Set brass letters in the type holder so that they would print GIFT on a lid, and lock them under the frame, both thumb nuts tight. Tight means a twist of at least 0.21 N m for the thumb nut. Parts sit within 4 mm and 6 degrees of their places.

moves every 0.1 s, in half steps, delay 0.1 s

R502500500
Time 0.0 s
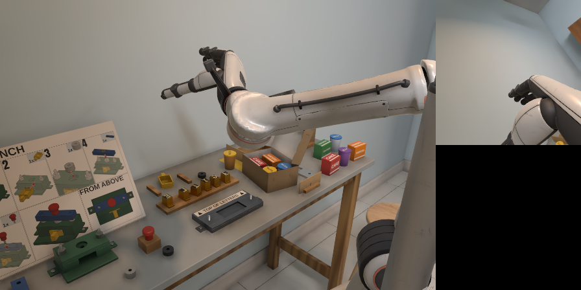C523 R475548474424518562552459575136t521485675i530648677m506649678r482650673l460647646e607534384

B505497500
B515490500
B527483500
B533479500
B530481501
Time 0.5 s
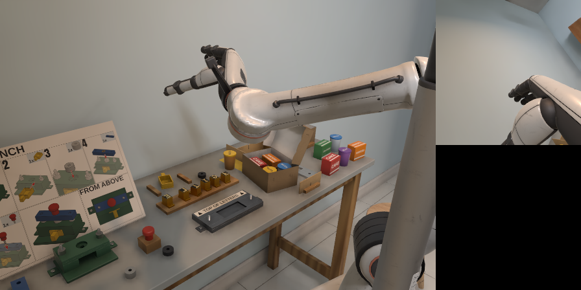C523 R476548483424518563552459575136t521484675i530648677m506649678r482650673l460647646e607534391

B517489501
hold
hold
hold
hold
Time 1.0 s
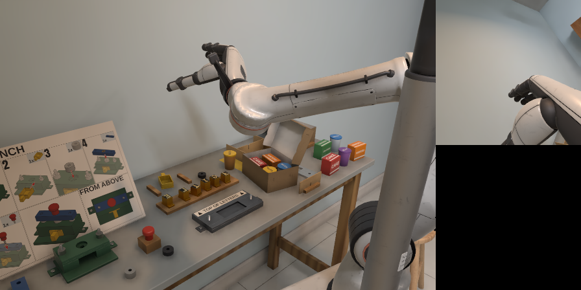C523 R476548490424518562551459575136t521484675i530648677m506649678r482650673l460647646e608534401

hold
hold
hold
Ri499500500m500497500
Ri497500500m500473498r500485502l500497502
Ri494500500m501438479r501441491l502469509
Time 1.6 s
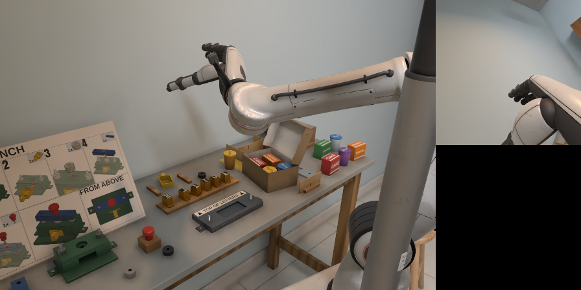C523 R476548491424518562551459575136t521485675i529649677m506647678r482649673l460647646e608534400

Ri493500499m502424446r502417458l509424494
Rm503446439r503430425l510414454
Rm502478458r502469435l506446436
Rl501487452
Rm500498491r501500491l499502479
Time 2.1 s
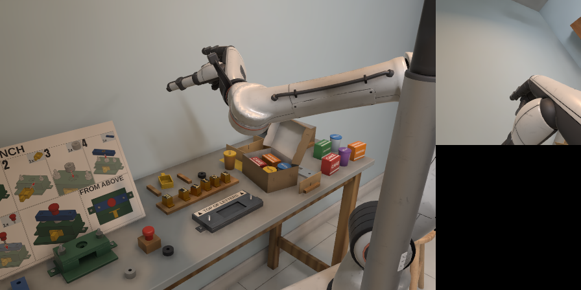C523 R476548491424518562552459575097t521484675i522643678m509563613r485557599l469553598e608534401

Ri500501500m500499493r501500497l501502491
R502502502500502498500t500506501i500496500m500500495
R502504502498502494500t500511501i500490500
R502508506494504486500t500513501i500488500
R502516510490508476500t500513500i500489500
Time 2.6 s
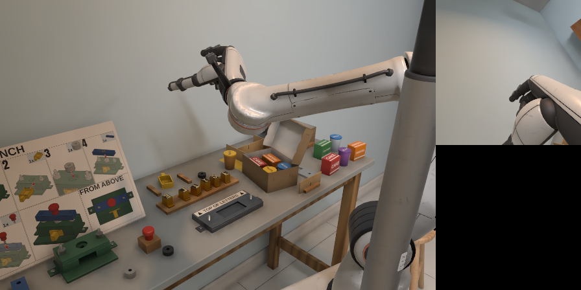C523 R476549491425522563551458575084t522493676i522635678m509562605r486557594l470556585e608534401

R502524514486510466500t499512500i499488500
R502530518484512460500t499512500i499488500
R502534522478510452500t500513500i500489500
R502540526474506448500t500512500i500489500
R504542528474502450500t500511500i500488500
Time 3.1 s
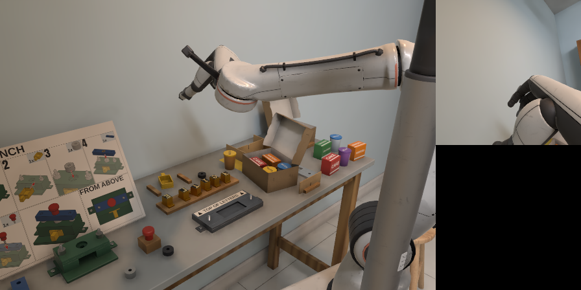C523 R478559496446556562541454578055t521513677i521617678m509562605r486557594l470556584e603532402

R504544528472498452500t500510500i500488500
R504544530472494454500t500510500i500494500
R504546530472490456500t500510500i500494500
R506548532472488460500t501500500i500495499
R508548532472484466500t501509498i501484497m500500497r500501497l500500498
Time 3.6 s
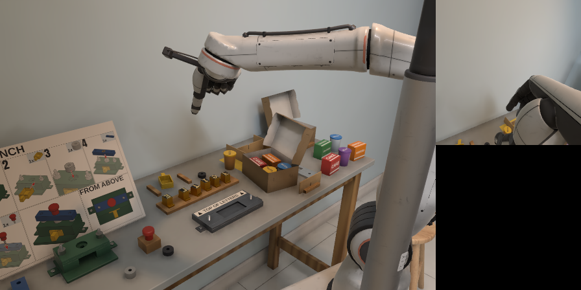C523 R480574503476588540518464591033t521529677i522604678m509562605r486557594l470556584e590530403

R508548530472480470500t500503500i500499500m500500501r499500500l500499500
R508550532474478472500t500508499i500496499m500500499r500500499l500500499
R508552530476476476500t501514498i501490498m500500497r500501497l501501497
R508552530478474482500t500499501i499503501m500500501r500500501l501500501
R510550530480474486500
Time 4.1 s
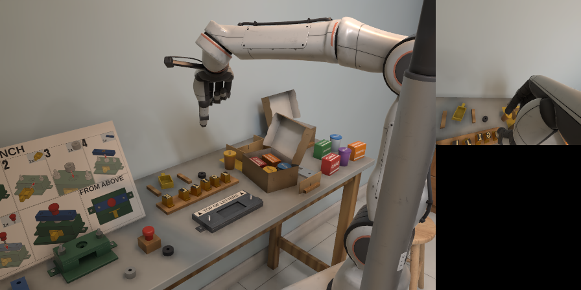C523 R482589509496599512492488599014t522540675i523591676m509562602r486558591l470556582e578528408

R512552528482472488500
R512552526484472492500
R512554528488470496500t500499500
R512554528492470498500
R512554524494470500500
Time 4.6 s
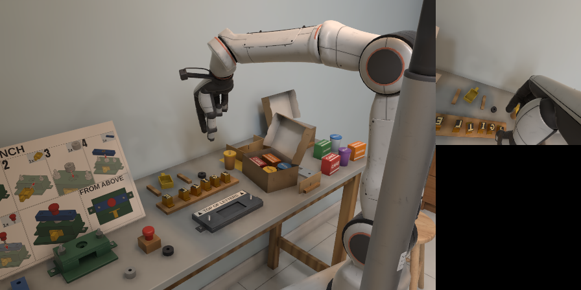C523 R485603516504600496465505593027t521532677i521600678m509562606r486557594l470555585e571529415

R512554522496472502500
R514554522500474504500
R514552522502474506500
R514550518506476506500
R512542514508482506500
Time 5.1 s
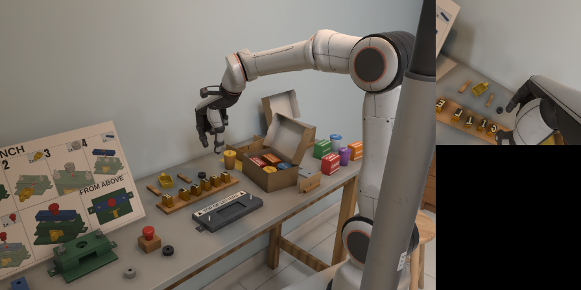C523 R488618523503600495441506581028t521532677i521600678m509562606r486557594l470555585e569529420

R510532510508486504500
R508522508506490504500
R504514504
R504508500502498502500
hold
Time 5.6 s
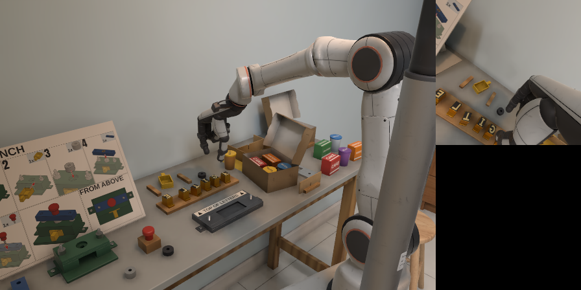C523 R489625526500600500434500575028t521532677i521600678m509562606r486557594l470555585e569530422

hold
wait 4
R502496498
hold
hold
R502498498
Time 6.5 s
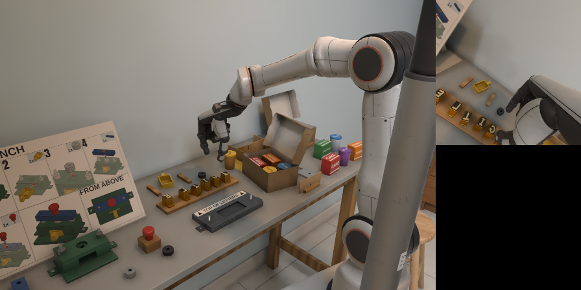C523 R489625526500600500433500575028t521532677i521600678m509562606r486557594l470555585e569530422

hold
R502502498
R504514500
R504530500
R504548500500502500500
R504558500
R502550500
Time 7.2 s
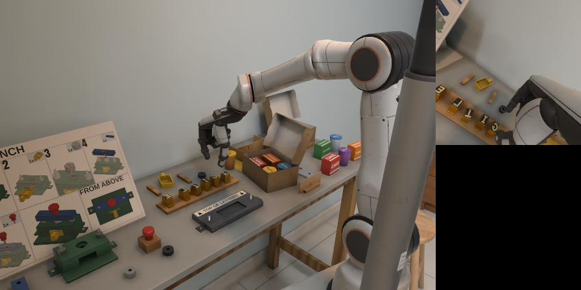C523 R490631526500600500434500575028t521532677i521600678m509562606r486557594l470555585e568530423

R502534500
R502514498
hold
hold
hold
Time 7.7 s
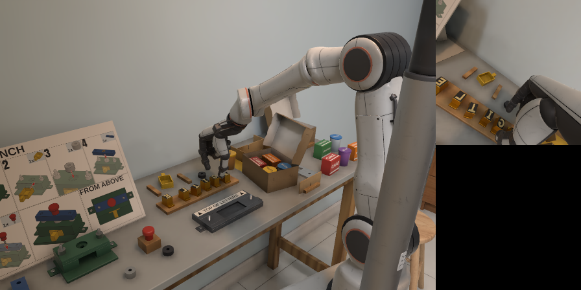C523 R490640526500600500434500575028t521532677i521600678m509562606r486557594l470555585e566531426

R502506500t500505500i500495500
R502516500t500506500i500494500
R502526500t500506500i500494500
R502528500t500505500i500493500
R502524500t500505500i500494500
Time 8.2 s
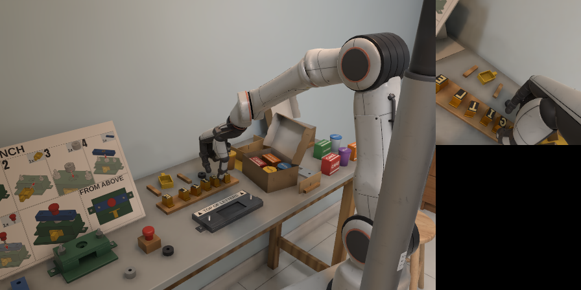C523 R490643526500600500434500575020t521538677i522595678m509562605r486557594l470555585e565531427

R502518498t500505500i500493500
R502508498t500505500i501493500
Rt500505500i500498500
Rt500501499i500496499
Rt501507498i501492497m500500498r500501498l500500498
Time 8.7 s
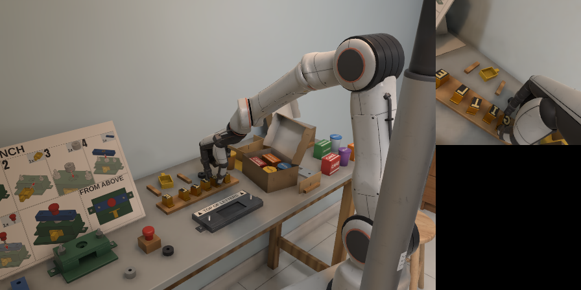C523 R490647526500600500434500575010t522543677i522588679m509562606r486557594l470555585e564532429

Rt501512496i502486495m500499495r500500496l500500496
Rt501516496i502484495r500500496l501500496
Rm500500495r500500496l501501496
Rm500500495r500500496l501501496
Rr500501496
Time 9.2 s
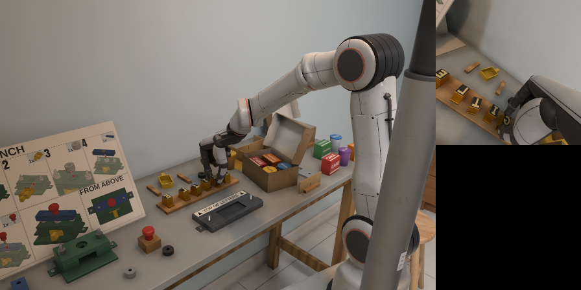C523 R490647526500600500434500575008t522544677i522586678m509561601r486557589l470556580e564532429

R502496498m500500496r500501496l500501497
R504486494m500500496r500501496l500501497
R510476484
R522468462m500500496r499501497l500501497
R536470440500498500500
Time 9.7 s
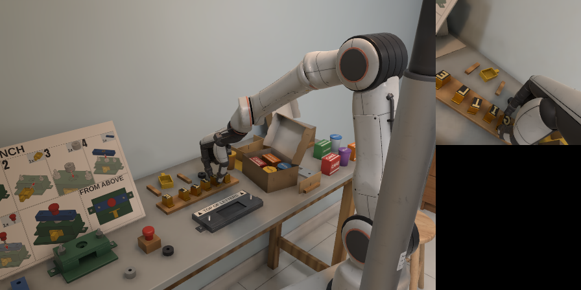C523 R491645524500600500434500575008t522544677i522586678m509562594r486558583l470557575e566531427

R549480414m500501497r499502498l500501498
R557494398
R555502400m500502498r500502498l500501499
R549506410
R536510438
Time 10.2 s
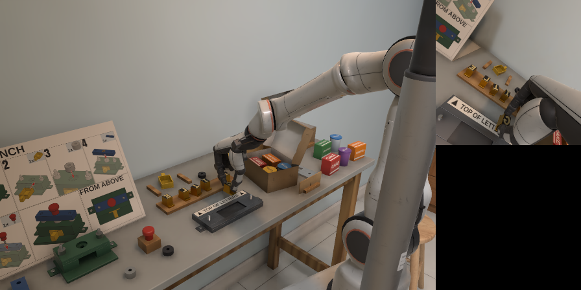C523 R503641502499600501434498575009t521544677i522586678m509563590r486560580l469559573e580529404

R522514462
R510510482
R504502494
hold
hold
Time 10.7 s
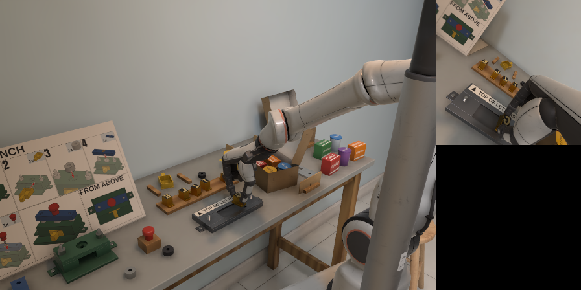C523 R508644492500600501434499575010t521544677i522586678m509564589r486560579l469559572e586530396

hold
hold
hold
R500498502
hold
hold
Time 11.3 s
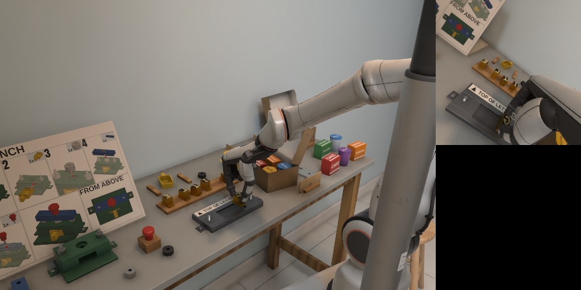C523 R508644492500600500433500575010t521544677i522586678m509564589r486560579l469559572e586530396

hold
R502500502
R504504504498502500500
R504508504498502502500
R502508502
R502510500
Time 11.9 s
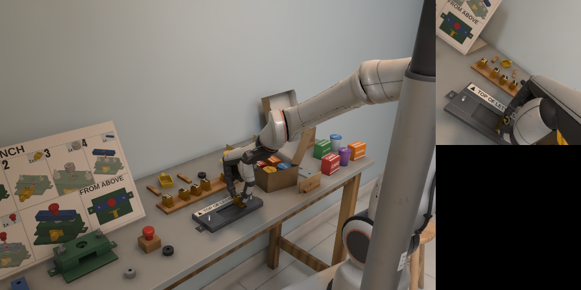C523 R508645493499600499434500575010t521544677i522586678m509564589r486560579l469559572e585529397

R504508502
R504506502
R504504502
R502506500
R502504500
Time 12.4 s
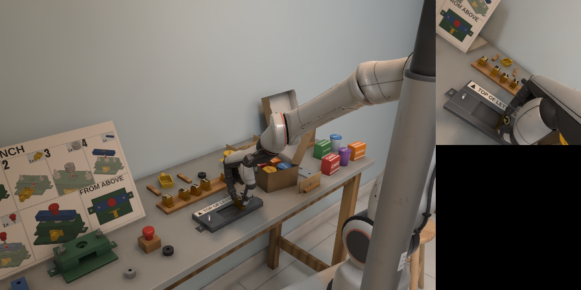C523 R509647493499600499434500575009t522544677i522586678m509564589r486560579l469559572e584529398

R502504500
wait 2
Rt501508498i501492498
R502502500t500501500i500499500
Rt500499500i500501500
Rt500498500i500501500
Rt500498500i500502500
R500498500t500498500i500502500
R500490500t500493500i499509500m500500503r500498503l500499502
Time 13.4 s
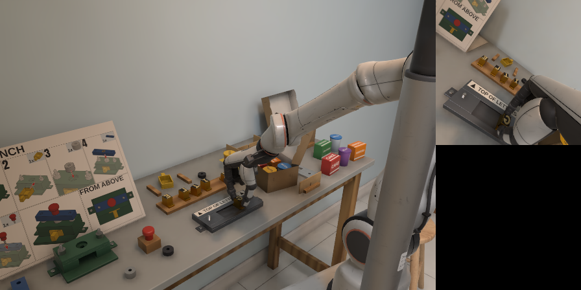C523 R509648493499600499434500575013t522542677i522588678m509564589r486560579l469559572e584529399

R498478502i499510500m500498509r500497509l501497507
R490464512m500499506r500500507l501498505
R478460524i500502500m500497507r500499504l502497505
R458470542m500498506r500500503l501498504
R442486556l501498504
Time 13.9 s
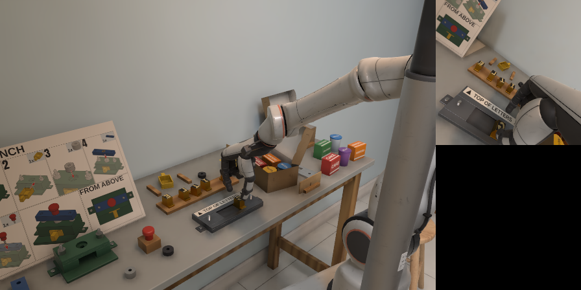C523 R507641496499600499434500575024t522535677i521599679m509562597r486559587l469556578e584529399

R430496568500500498500m499500503r500500503
R424498574502500500500m499501503r500500503l501500502
R428498568r500500503l500501502
R442498556m500501502r500500503
R462498538504498502500m500501502r500499502l500501502
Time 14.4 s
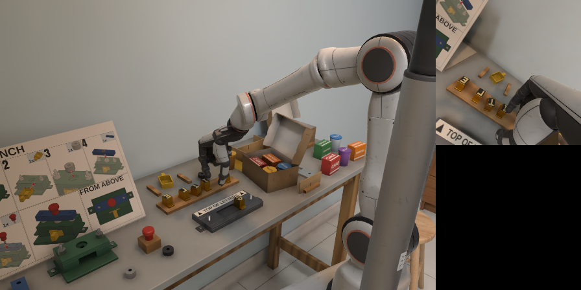C523 R488640514501600498434502575024t522535677i522598679m509561604r486558592l470555583e570529419

R478498522
R492498508
R498498502
hold
hold
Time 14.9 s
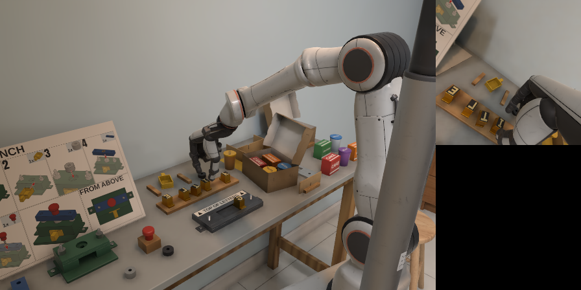C523 R482640520500600500433500574024t522535677i522598679m509561605r486557594l470556585e565531425

hold
hold
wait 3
R502506498t500506500i500493500
R502514498
R502524498500502500500t500506500i500493500
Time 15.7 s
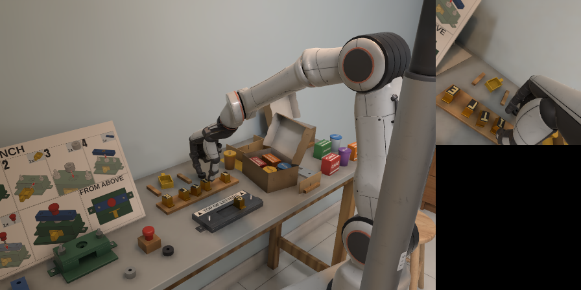C523 R482641520500600500433500575019t522538677i522595679m509561605r486557594l470556585e565531425

R502530500t499505500i500493500
R502526500500500500500t499504500i500493500
R502518500t500505500i501492500
Rt500501499i500496499
R502502498t501507498i501492497m500500498r500500498l500500498
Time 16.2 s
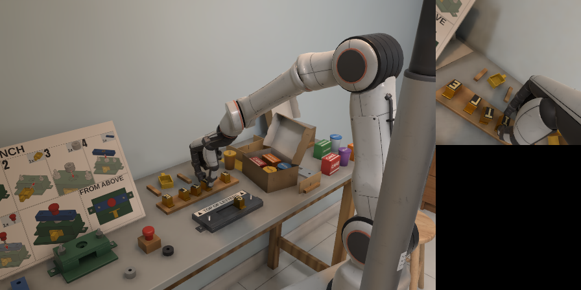C523 R482647520500600500434500575010t521543677i522587679m509562606r486557594l470556585e563531427

Rt501513496i502487495m500499495r500500496l501500496
Rt502517495i503485495r500500496
Rm500500495r500500496l501501496
Rm500500495r500500496l501501496
Rr500500496
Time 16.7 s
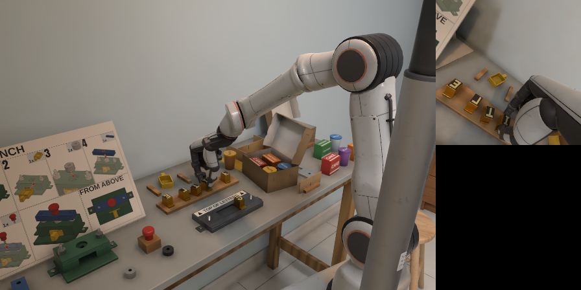C523 R482647520500600500434500575008t521544676i523585678m509562600r486557589l470556580e563531427

R502496498t502515496m500500496r500501496l500501497
R506488494m500500496r500501496l500501497
R510476488
R522462472m500500496r499501496l500501497
R534458450
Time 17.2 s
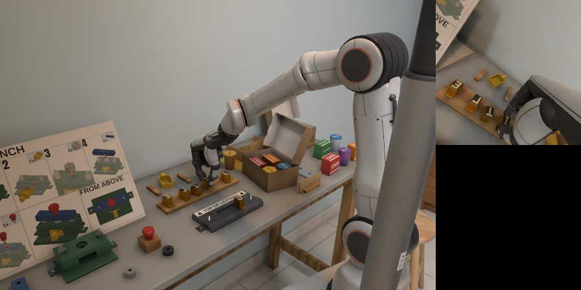C523 R484644518500600500434500575008t522544676i523585678m509562594r487558583l470558575e565531425

R548466430m500501497r499502498l500501498
R559482416
R561494412m500502498r500502499l500501499
R557500416
R548512432r500502499
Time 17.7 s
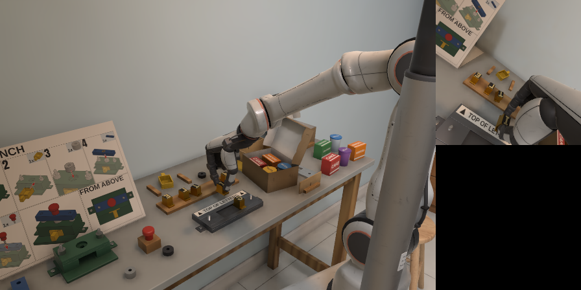C523 R497638498499600501434498575009t522544676i523585678m509564590r486560580l469559573e580528405

R534520452
R520524472
R510518488
R502510498
hold
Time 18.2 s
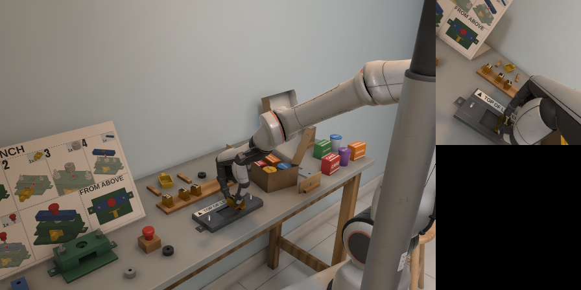C523 R504643488500600501434499575010t522544676i523585678m509564589r486561580l469560572e588530396

hold
hold
R502500502
R504502504498500500500
R506504508498502502500
R504506506
